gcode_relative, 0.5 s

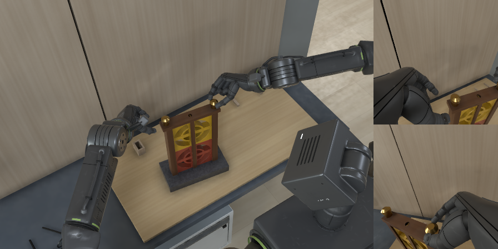R 505 -20 321, -2 77 -63, 100 1 -2, 11, tips 12 22 104, 13 54 105, 6 37 58, -8 35 52, -18 33 47. L 510 176 357, -6 -62 -78, -99 12 -2, 23, tips 12 -15 104, 13 -64 106, 5 -36 62, -8 -34 55, -18 -33 49. Base. Camera -170 422 1304, 53 -27 -80, -52 -85 -5

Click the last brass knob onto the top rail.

T1 G91 G1 X-0.2 Y-3.3 Z13.6 A0.0 B0.0 C0.0 S15.3
T1 M100 (thumb) -0.9 -6.5 0.7
T1 M100 (index) -0.8 6.6 0.6
T1 M100 (ring) 0.1 -1.3 0.1
T2 G91 G1 X3.4 Y34.3 Z42.7 A0.0 B0.0 C0.0 S32.6
T2 M100 (thumb) 0.0 6.6 0.0
T2 M100 (index) 0.1 -5.4 -1.0
